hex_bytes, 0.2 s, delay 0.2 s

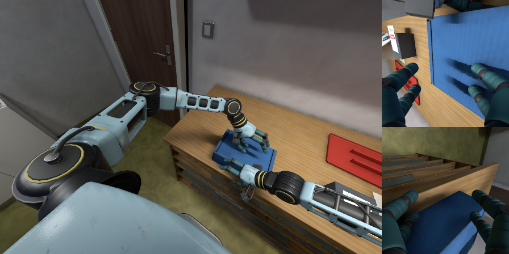R 172 549 218, -50 71 49, -62 -69 37, 75, tips 19 -46 131, 19 45 131, -19 46 131, -19 -50 131. L 276 477 294, 58 72 -37, -60 69 40, 74, tips 18 44 131, 19 -46 131, -19 -46 131, -19 44 131. Base. Camera 1418, 0 76 65, 100 0 0

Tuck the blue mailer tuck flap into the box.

8818087B78008008005288008008008008008008008008008008108047FE7FE80480080080041280080080080080080080080080080080C80B800800800
